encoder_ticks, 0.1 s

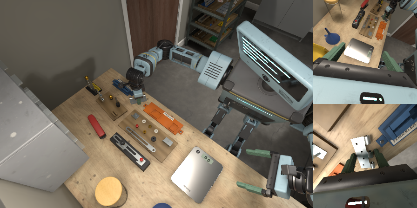R joints -20 81 59 106 -94 100 48, 364 -571 12, 0 0 -100, -64 -77 0, 54. L joints 115 20 -36 89 -82 94 -14, 523 37 303, 8 -76 -64, -100 -10 0, 110. Torso joints 369. Base. Camera 813 -127 917, -45 -31 -84, -57 82 0
1822,2965,2714,3257,982,3182,2595,54,3354,2280,1641,3059,1116,3117,1890,110,369,0,0,2048

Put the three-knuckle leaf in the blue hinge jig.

1822,2965,2712,3258,981,3179,2595,36,3355,2279,1641,3058,1116,3117,1890,110,369,0,0,2048
